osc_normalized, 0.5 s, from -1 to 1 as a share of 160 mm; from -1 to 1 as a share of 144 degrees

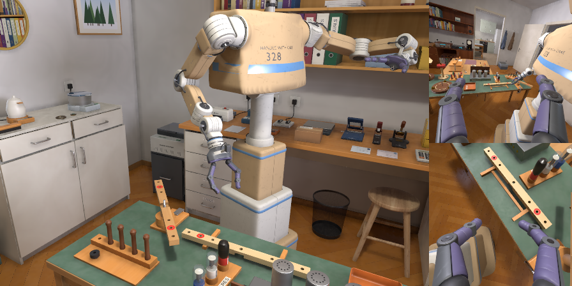R 164 -356 151, 56 -14 -82, -24 -97 0, 67, tips 0 -43 146, 0 41 146. L 373 294 557, 2 -100 -7, -97 -3 22, 126, tips 0 75 146, 0 -74 147. Base. Camera 888 -1066 666, -71 63 -33, 66 75 1

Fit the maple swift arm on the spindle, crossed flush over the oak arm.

[0.360, -0.344, -0.136, 0.001, 0.019, 0.122, -0.07, 0.000, 0.000, 0.000, 0.000, 0.000, 0.000, 0.003, -0.007, 0.001, 0.000, 0.000, 0.000, -1.00, 0.000, 0.000, 0.000, 0.000, 0.000, 0.000, 0.000, 0.000, 0.000]
